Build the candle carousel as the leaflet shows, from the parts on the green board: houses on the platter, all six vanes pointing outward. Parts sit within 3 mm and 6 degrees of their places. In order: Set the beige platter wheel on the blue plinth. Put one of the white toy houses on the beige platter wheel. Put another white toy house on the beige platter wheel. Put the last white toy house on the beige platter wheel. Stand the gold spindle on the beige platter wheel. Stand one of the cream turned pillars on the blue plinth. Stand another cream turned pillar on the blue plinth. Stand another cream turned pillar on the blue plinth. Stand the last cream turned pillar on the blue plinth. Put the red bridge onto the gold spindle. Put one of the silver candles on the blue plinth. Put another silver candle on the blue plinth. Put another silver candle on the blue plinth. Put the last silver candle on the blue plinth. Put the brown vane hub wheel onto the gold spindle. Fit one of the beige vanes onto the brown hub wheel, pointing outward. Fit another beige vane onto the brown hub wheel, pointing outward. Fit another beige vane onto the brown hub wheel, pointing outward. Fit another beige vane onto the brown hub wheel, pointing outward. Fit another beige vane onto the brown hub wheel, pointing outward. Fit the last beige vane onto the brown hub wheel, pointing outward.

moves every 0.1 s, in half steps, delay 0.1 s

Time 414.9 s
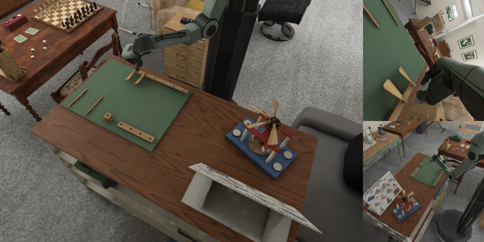C555 R445717495519591537411500546008t520537649i521576651m508552590r487548579e536669510

R480532516500506502500
R492516506
hold
R500500500
hold
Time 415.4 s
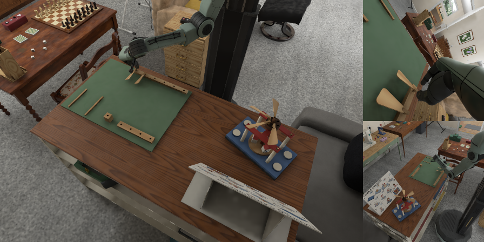C555 R441723498521591536413500550008t520537649i521576651m508552590r487549579e531667510

R500502500
R500508502
R502518502500498500500
R502528502
R500532502
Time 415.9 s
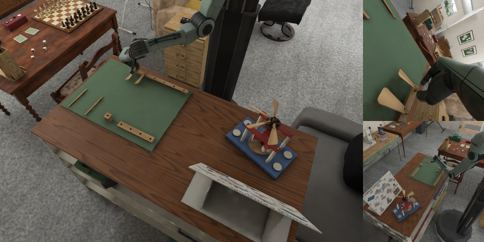C555 R441726498520591536413500549008t520537649i521576651m508552590r487549579e532667510

R498524500
R500516500
hold
R502502500
Rt500501500i500497500
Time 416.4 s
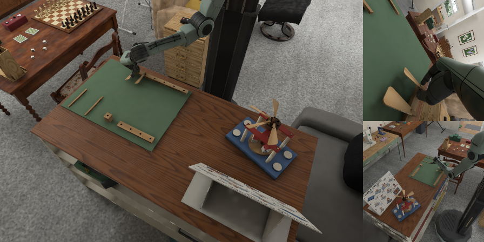C555 R441731498520591536413500549008t520537649i521576651m508552590r487549579e532667510

Rt500504500i500494500
Rt500505500i501493500
Rt500505500i501493500
Rt500504500i501493500
R500500500t500504500i501493499
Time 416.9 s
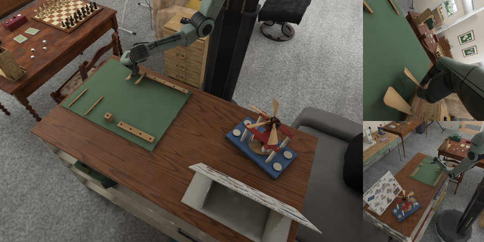C555 R441731498520591536413500549000t520541649i522569651m508552590r487549579e532667510

Rt500504500
Rt500503499i501495498m500500499
Rt500507497i501492497m500500497r500500497
Rt500508497i501491497m500499496
Rt501508497m500500496r500500496
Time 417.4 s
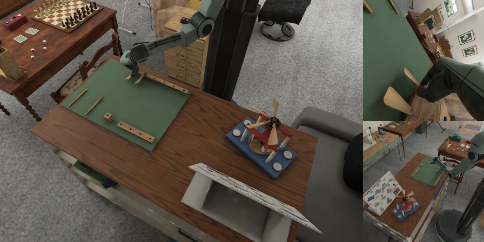C555 R441731498520591536413500549000t519543649i522565650m508552588r487549578e532667510

Rt501508498m500500496r500500497
Rm500500496r500500497
Rm500500496r500500497
Rm500500496r500501497
hold
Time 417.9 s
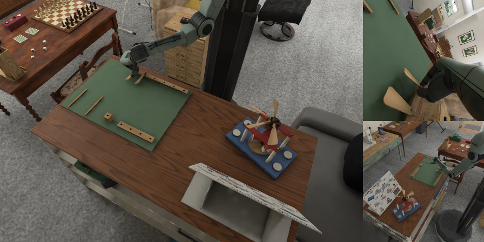C555 R441731498520591536413500549000t519543649i522565651m508552581r487549573e532667510

R500486500m501500496r500501497
R502470498
R514462490500498500500m500501497r500501497
R532462476500496500500
R552460463500490500500
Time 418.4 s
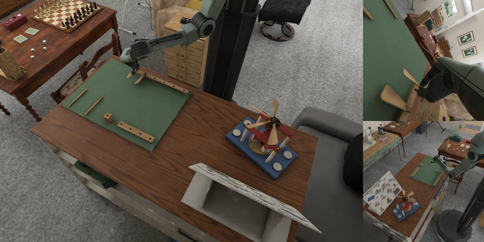C555 R443724497519591536412500548000t519543649i522565650m508553577r487550569e533667510

R566458453500482500500m500501499r500501499
R577456447500476502500
R583456445500470502500
R583458445498466500500
R583460445498466500500
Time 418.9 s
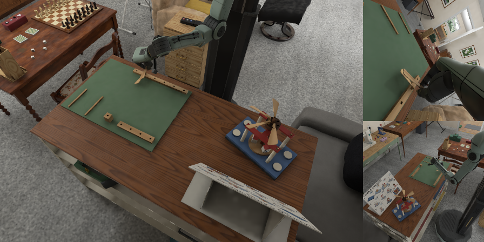C555 R462712483509592538404498528000t519543649i522565650m508554575r487551567e548673514

R585460445498466500500
R585460445500466500500
R585462447498464500500
R585462445498464500500
R585464445498466500500
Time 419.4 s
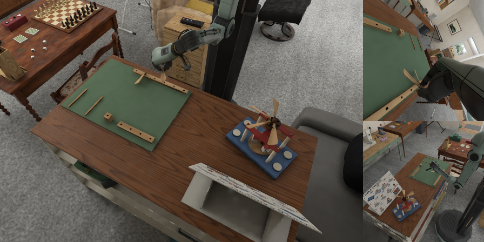C555 R485701468494593537400496494000t519543649i522565650m508554575r487551567e561675521

R585464447498466500500
R587464447496464498500
R587466445496464498500
R587466445498464498500
R587466445498466498500
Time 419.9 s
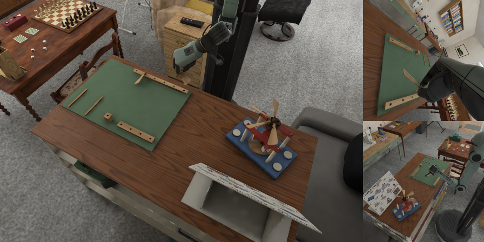C555 R508691453481593531408494462000t519543649i522565650m508554575r487551567e566676525

R585468445496466498500
R585468445496464498500t502508498
R587468445496464498500
R587468445496464498500
R587472445498464498500
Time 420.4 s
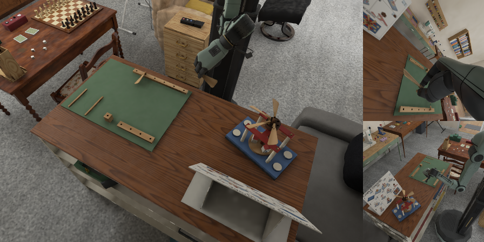C555 R531682438472594520425492434000t520543649i522565650m508554575r487551567e568676523

R587472445498464498500
R587472443496464498500
R587474443496466496500
R587474443496466496500
R587476443496464498500
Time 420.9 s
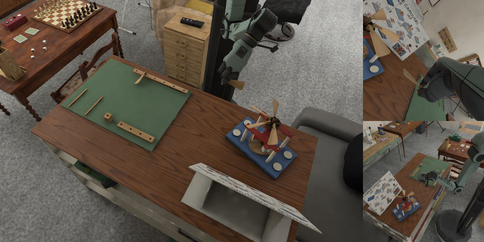C555 R555675423468594508451491413000t520543649i522565650m508554575r487551567e571675515

R587478441496464498500
R587480441498464496500
R587482439498464496500
R585486437496464496500
R585490437496466496500
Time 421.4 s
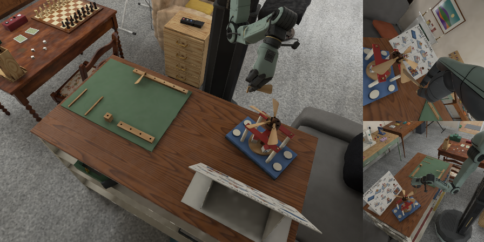C555 R576669409468595497479490403000t520543649i522565650m508554575r487551567e577672504

R583494435496466496500
R579502433496466496500
R575510433498470496500
R561520437498478496500
R547528444498486496500
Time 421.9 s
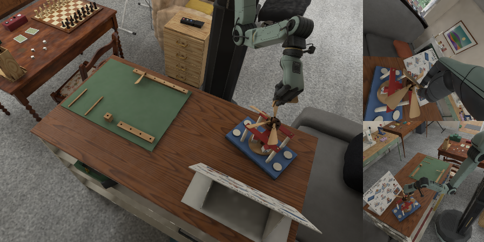C555 R598669391472595487509488401000t520544649i522565651m508554575r487551567e583668493

R528534460498492498500
R514534474496496498500
R504530488
R500524496
hold
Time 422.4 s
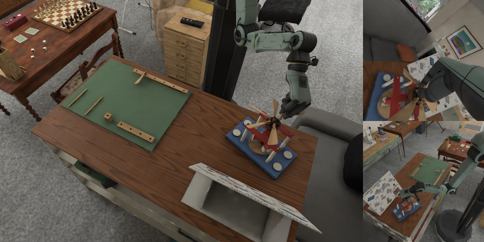C555 R606678382475595484515487402000t520544649i522565651m508554575r487551567e584666491

R500504500
R500502500
hold
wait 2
R498502500
R498504500
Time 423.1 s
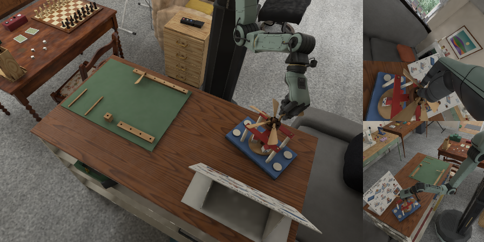C555 R606679381475595483516487402000t520544649i522565651m508554575r487551567e584667492

R498504500498500500500
R496504500
R498504502498502500500
hold
R500504500
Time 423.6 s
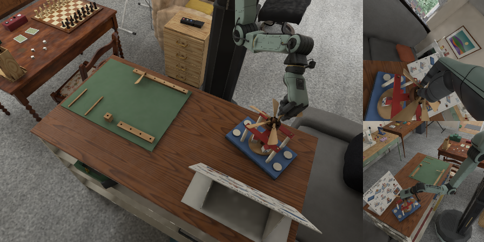C555 R605680382475595482515485402000t520544649i522565651m508554575r487551567e583667493

R500508500t503508497i501493498
R500510500
R502510500
R502510500
R500512500
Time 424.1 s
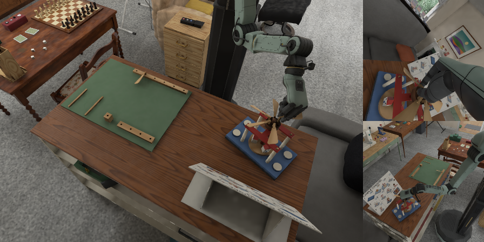C555 R606682381475595482515485402000t521544648i522565651m508554575r487551567e583668494

R500512500
R500512500
hold
R500502500
hold
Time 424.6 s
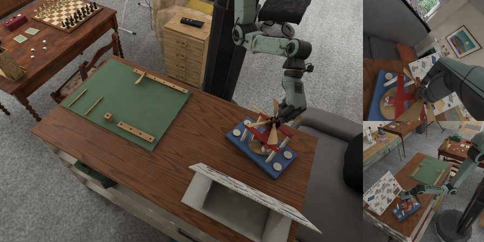C555 R606685381475595482515485402000t521544648i522565651m508554575r487551567e583668494

hold
Rt501505499i501495499
Rt500501500i500499500
Rt500499500i500501500
hold
Rt500499500
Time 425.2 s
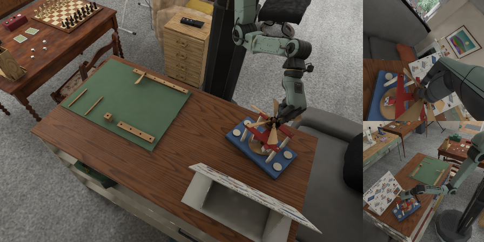C555 R606685381475595482515485402000t520542648i522566651m508554575r487551567e583668494

Ri500501500
Rt500496500i499504500
Ri499505499
Rm500500502r500499502
Ri500504499m500499506r500499506
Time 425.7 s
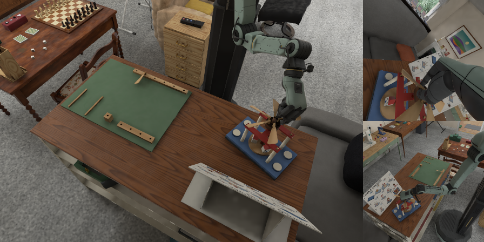C555 R606685381475595482515485402004t520539648i521570650m508554575r487551567e583668494

Rm500496507r500499507
Rt500501500m500500506r500499507
Rt499501500m500500503r500499506
Rm500500503r500498505
Rm500500503r500499503
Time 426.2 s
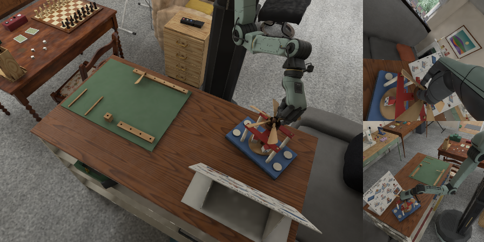C555 R606685381475595482515485402005t520539648i521573650m508553584r487549577e583668494

R500494500
R500480500m500500503
R494466504t500497500i499502500m500500503
R478464516500502500500
R458466530502508500500m500500502
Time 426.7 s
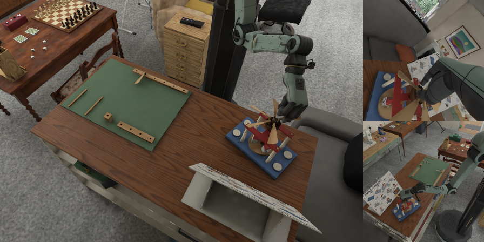C555 R605680382475595482515485402006t519538648i521574650m508552588r487548579e583668493

R440470545502516500500
R427474553502524502500
R419480555504532504500
R419484555504536504500
R417488555504538504500
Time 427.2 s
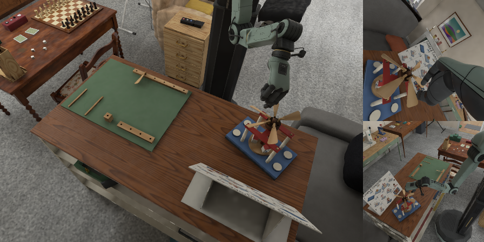C555 R586673395471595489494486401008t519536648i521575650m508552590r487548579e579670499

R415490557504538504500
R415494557504538502500
R413498557506538502500
R413502557506538504500
R413506557506538504500
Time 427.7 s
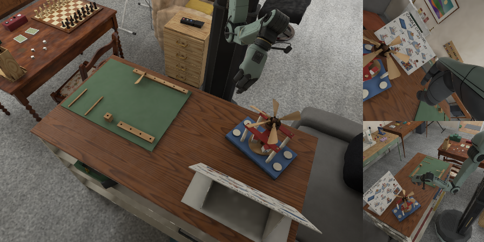C555 R563671411469595502461489409008t519536648i521575650m508552590r487548579e575672504

R413510557506538502500
R411512557504538502500
R409516557504538502500
R411518557506536502500
R413522557506538502500
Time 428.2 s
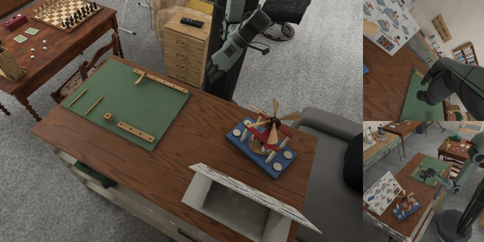C555 R539674427471595516432492427008t519536648i521575650m508552590r487548579e570674510

R413524557504538502500
R413528557504536502500
R413530557504536502500
R415532557504538502500
R415536557504538500500
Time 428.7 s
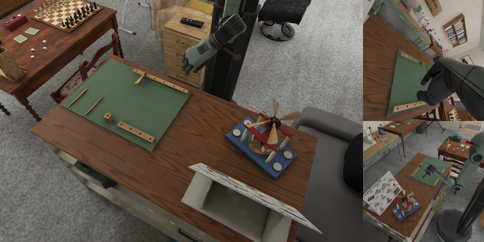C555 R516681443479594528411494454008t519536648i521575650m508552590r487548579e566675515

R417538557504538500500
R417540555504536500500
R419540555504536500500
R419542557504536500500
R421544555504536500500
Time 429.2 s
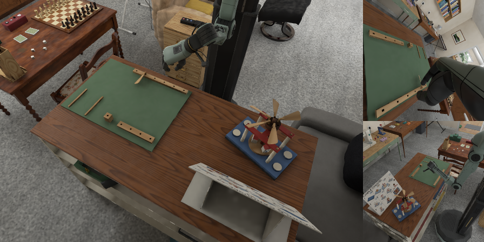C555 R496691457492593535401497484008t519536648i521575650m508552590r487548579e562675516

R423546555504538500500
R425546555504538500500
R425548555504536500500
R427548555502536500500
R429550557502536500500
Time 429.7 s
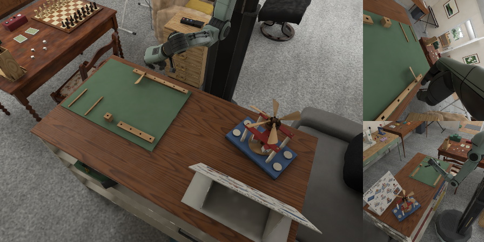C555 R474705474509592539403499523008t519536648i521575650m508552590r487548579e554674513

R431552557502534500500
R435552553502528500500
R444550547500520500500
R456544540500512502500
R472534524500506502500
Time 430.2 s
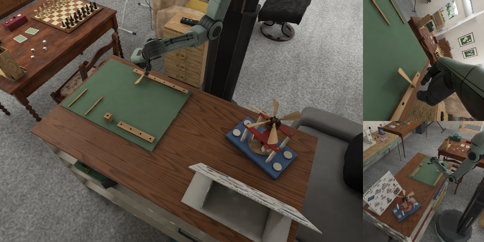C555 R457719488520591536412501547008t519536648i521575650m508552590r487548579e542671510

R488524512
R496512504
R500504500
hold
hold
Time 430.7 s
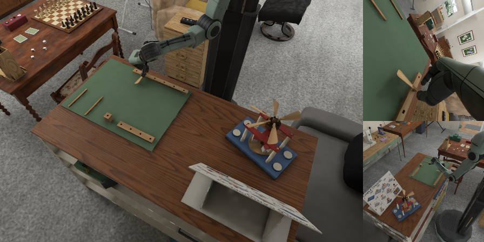C555 R455723491520591535413500549008t519536648i521575650m508552590r487548579e540670511

R500510500
R500522500
R500528500
R500528500
R500524500
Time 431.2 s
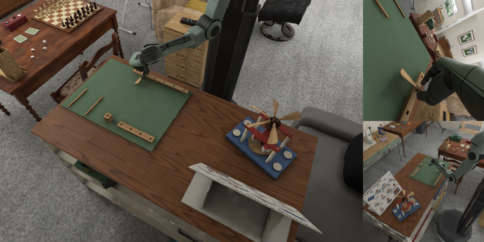C555 R455728490520591535413500549008t519536648i521575650m508552590r487548579e540670511

R500514500
R500506500
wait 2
Rt500501500i500499500
Rt500504500i500496500
hold
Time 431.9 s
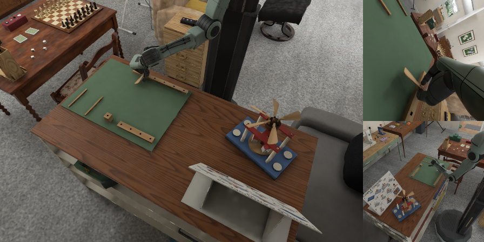C555 R455730491520591535413500549008t519536648i521575650m508552590r487548579e540670511

Rt500504500i500496500
Rt500503500i500496500
Rt500503500i500496500
Rt500503500i501496500
Rt500503500i501495500
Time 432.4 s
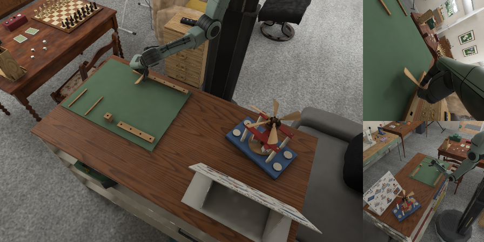C555 R455730491520591535413500549000t519542648i522569650m508552590r487548579e540670511

Rt500504500
Rt500501499i500498499
Rt501505498i501495497m500500497r500500497
Ri501494497m500499496r500500496
Rt501506498
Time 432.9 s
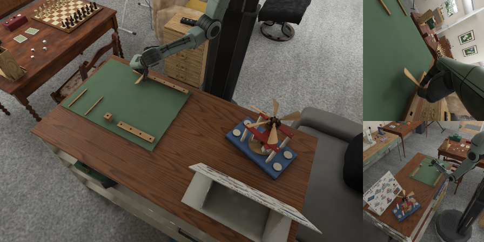C555 R455730491520591535413500549000t519543648i522567650m508552589r487548579e540670511

Rm500500496r500500497
Rt500504499i500495499m500500496r500500497
Rt500502500i500497500m500500496r500500497
Rm500501497r500501498
R500496500
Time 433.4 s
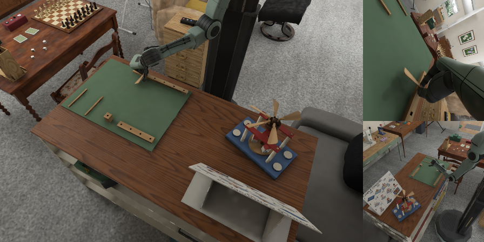C555 R455730491520591535413500549000t519544648i522567650m508551583r487548573e540670511

R500484500m500501500
R504470498
R516460486500498500500
R532456472500496500500
R548454456500488502500t501504499i501496499r500500501
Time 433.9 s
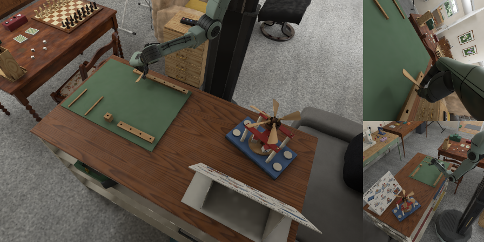C555 R456724489519592535412500548000t519544648i522566650m508553581r487549572e541670511

R561452445500482502500t501505499i501495499
R571452437500474502500t501506498i501494498m500500499r500501499
R573452433498468502500m500500498r500501498
R573456433498466500500t501507498i501493497m500501497r500501497
R573456431496466500500m500501497r500501497
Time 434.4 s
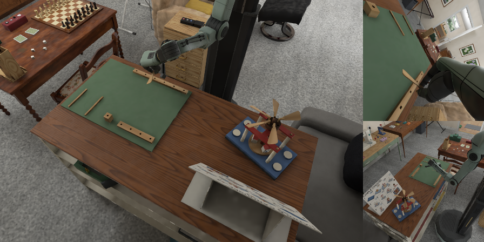C555 R472711474509592537405498530000t519544648i522566650m508553581r487550572e552673512

R573458431496466502500m500501497
R573460431496466502500r500501498
R575462429496466500500
R573460429496466500500
R573462429496468500500
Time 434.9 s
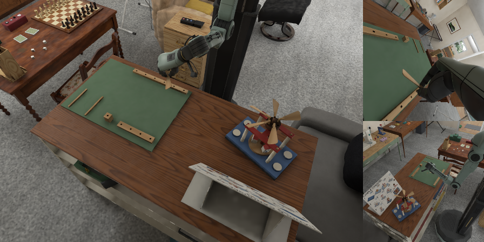C555 R492700455495594535400495498000t519544648i522566650m508554577r487552568e560674514

R573464429496470498500
R575464429496472498500
R575464429496472500500
R575466429496474500500
R575466427496476498500
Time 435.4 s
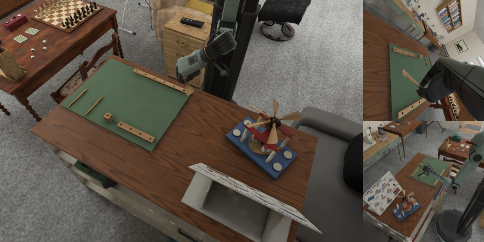C555 R510690438486594530404494472000t519544648i522566650m508554577r487552568e564674509

R575468427496478498500
R575468429496480498500
R575470429498482498500
R577470429498484498500
R577470431498486498500
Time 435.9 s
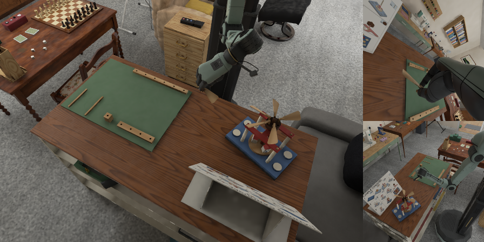C555 R532681417480595523413493451000t519544648i522566650m508554577r487552568e569670496

R579472433498488498500
R579474433498490498500
R579474433498492500500
R581474435498492500500
R583478435498492498500
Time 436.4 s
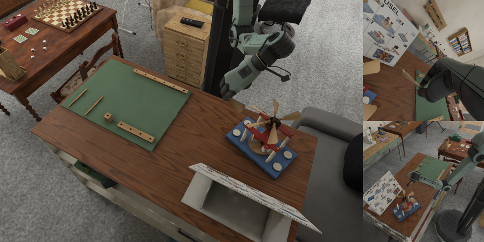C555 R554673398477595520418492443000t519544648i522566650m508554577r487552568e577662481

R585480437
R587482441498496498500
R591486445
R593490449498496498500
R594498457
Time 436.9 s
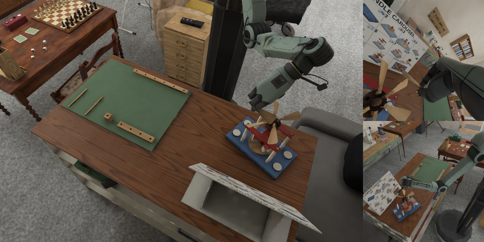C555 R578668381477596518421493439000t519544648i522566650m508554577r487552568e589650467

R592506465
R580520481498498500500
R564530495
R540538502
R518536504t502507498m500500499
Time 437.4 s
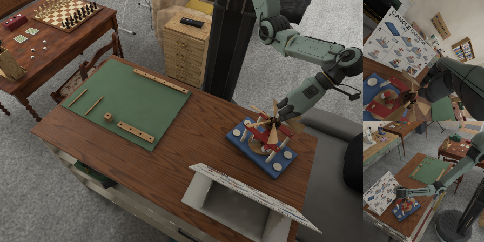C555 R601672374476595518422492438000t519544648i522566650m508554577r487552568e601641462

R506530504
R500522502t502505499i500496499
Rt501503499i500497499m500499502r500499502
Rm500499504r500498503
R500500500m500499505r500498504
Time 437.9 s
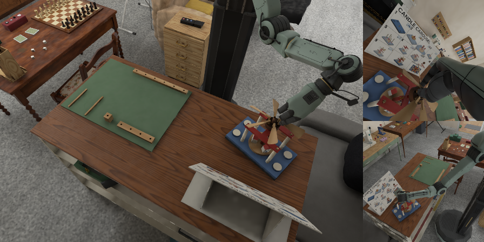C555 R604679374477596517422492438000t520544648i522566650m508554576r487552568e602642463

hold
hold
hold
R500500500498500498500
R498502502494498496500
R498502506492498496500
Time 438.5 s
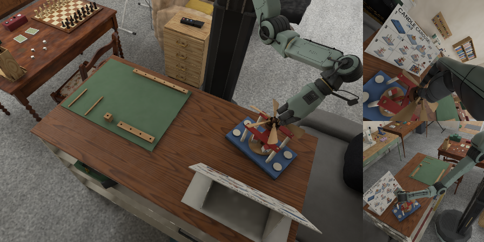C555 R604679374477596517422492438000t520544648i522566650m508553581r487550572e602642463

R498502506492498496500
R500506504494500498500
R500510500
R500510498
R500510498
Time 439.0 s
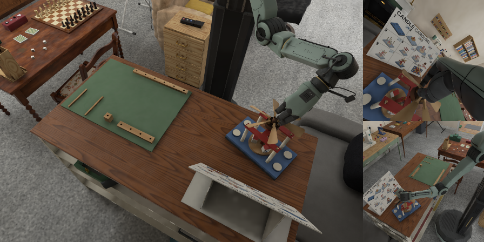C555 R604680375480597511422491438000t520544648i522566650m508553581r487550572e600646467

R500510500
R500510502
R500510500
R500512500
R500508500
